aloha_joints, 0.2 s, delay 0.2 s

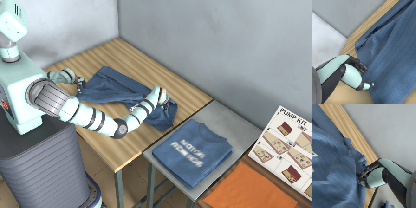R joints 37 30 -14 67 58 -70 14, 606 -289 70, 0 0 -100, 97 26 0, 0, tips 14 35 104, 18 46 105, 4 44 104. L joints 8 25 -38 116 22 -112 107, 379 184 25, 2 1 -100, -88 -47 -3, 33, tips 13 -17 105, 18 -62 106, 3 -62 105. Torso joints 320. Base. Camera -241 -1027 1174, 52 49 -69, 72 -70 5
[0.144, 0.428, -0.661, 2.025, 0.386, -1.948, 1.863, 0.41, 0.013, -0.017, 0.105, 0.018, -0.062, 0.106, 0.003, -0.062, 0.105, 0.649, 0.524, -0.236, 1.175, 1.010, -1.218, 0.240, 0.00, 0.014, 0.035, 0.104, 0.018, 0.046, 0.105, 0.004, 0.044, 0.104, 0.320, 0.000, 0.000, 0.000]

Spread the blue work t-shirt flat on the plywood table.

[0.143, 0.437, -0.686, 1.997, 0.349, -1.901, 1.871, 0.41, 0.013, -0.017, 0.105, 0.019, -0.063, 0.106, 0.003, -0.062, 0.105, 0.650, 0.524, -0.236, 1.174, 1.010, -1.217, 0.240, 0.00, 0.015, 0.053, 0.096, 0.017, 0.033, 0.099, 0.004, 0.041, 0.102, 0.320, 0.000, 0.000, 0.000]
